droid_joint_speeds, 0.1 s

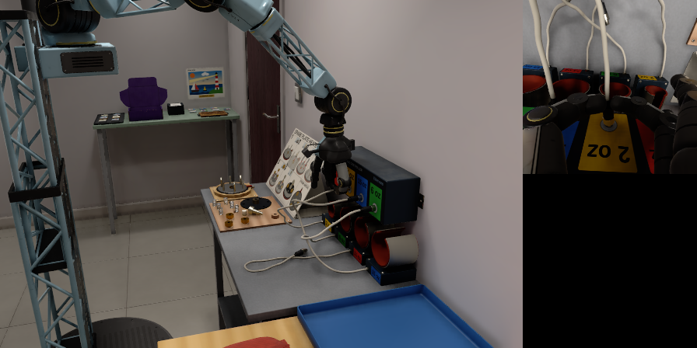R joints 51 80 35 73 -56 40 -84, 748 -396 179, 6 0 -100, 6 100 0, 4, tips 0 -17 158, 30 94 177, 0 11 161, -30 94 176. Torso joints 909. Camera 99 -1534 668, 32 89 -32, 94 -35 -2

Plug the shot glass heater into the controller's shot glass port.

[-0.01, 0.02, 0.01, -0.04, 0.01, 0.02, -0.03, 1.00, 0.000, 0.020, -0.010, 0.000, 0.000, 0.000, 0.000, -0.031, -0.020, 0.000, 0.000, 0.000, 0.000]
